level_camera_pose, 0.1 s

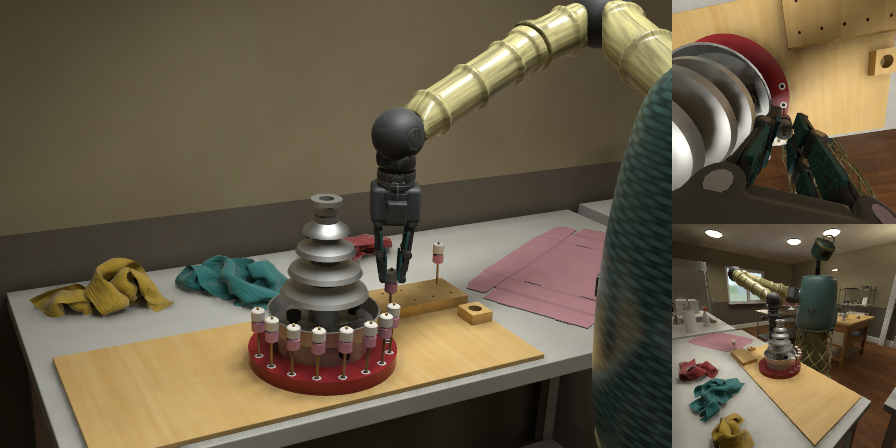R 111 543 1347, 1 100 -1, 100 -1 1, 18. Base. Camera 715, 1 33 94, 100 -3 0
R528636587501600499600499501018 B500500500

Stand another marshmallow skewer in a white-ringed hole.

R528637587500600500600500501015
